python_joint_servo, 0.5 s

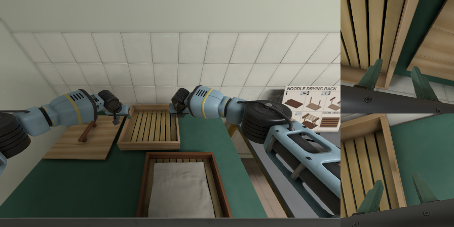R joints 101 6 -102 55 -108 62 -124, 670 -50 916, 41 0 -91, 1 -100 0, 56. L joints 99 38 -98 72 71 -59 -137, 659 290 912, 40 2 -92, -3 100 1, 56. Torso joints 477. Base. Head 0 42. Camera 148 0 1405, 74 0 -67, 0 -100 0
right.servo_j([1.758, 0.104, -1.776, 0.957, -1.888, 1.077, -2.162])
right.gripper.move(0.056)
left.servo_j([1.729, 0.655, -1.705, 1.254, 1.242, -1.023, -2.387])
left.gripper.move(0.056)
torso.move(0.477)
base.move(0.000, 0.000, 0.000)
head.move(0.000, 0.734)

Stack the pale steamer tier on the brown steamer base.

right.servo_j([1.666, 0.035, -1.791, 0.793, -1.901, 0.991, -2.223])
left.servo_j([1.640, 0.594, -1.703, 1.125, 1.223, -0.938, -2.426])
